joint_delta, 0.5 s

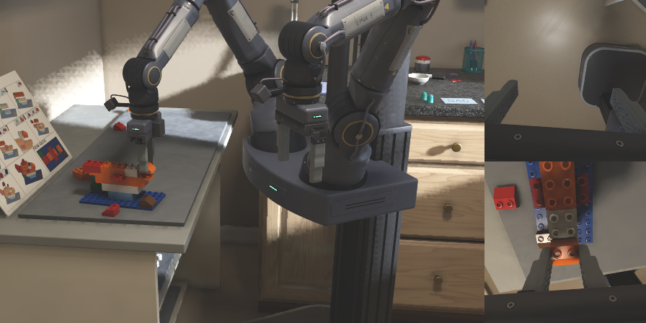R joints -30 42 -11 96 -14 52 68, 465 -57 112, 0 0 -100, -60 -80 0, 30. L joints -16 -9 -35 111 -26 72 -12, 301 391 241, 0 0 -100, 0 -100 0, 110. Torso joints 503. Base. Camera 833 1307 632, -39 -85 -34, -91 41 1

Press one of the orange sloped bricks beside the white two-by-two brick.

R503507496502498486503470 B500500500
